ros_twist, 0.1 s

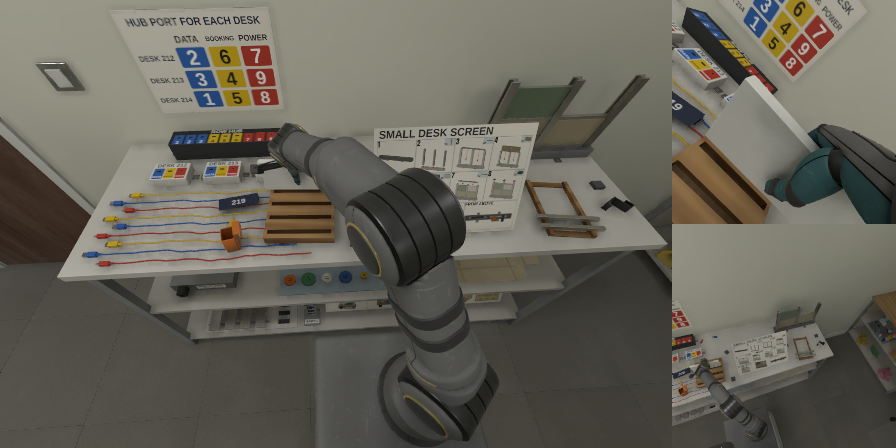R 538 218 182, 2 0 -100, 100 -5 2, 8, tips 13 29 105, 18 49 105, 3 50 105. Base. Camera 13 155 694, 59 -4 -81, -6 -100 0

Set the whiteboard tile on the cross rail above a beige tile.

twist: {linear: {x: 0.052, y: -0.097, z: 0.206}, angular: {x: 0.02, y: -0.20, z: 0.02}}
gripper: {position: 0.000}
thumb: {thumb_x: 0.000, thumb_y: 0.000, thumb_z: 0.000}
index: {index_x: 0.000, index_y: 0.000, index_z: 0.000}
middle: {middle_x: 0.000, middle_y: 0.000, middle_z: 0.000}
cmd_vel: {linear: {x: 0.000, y: 0.000}, angular: {z: 0.00}}
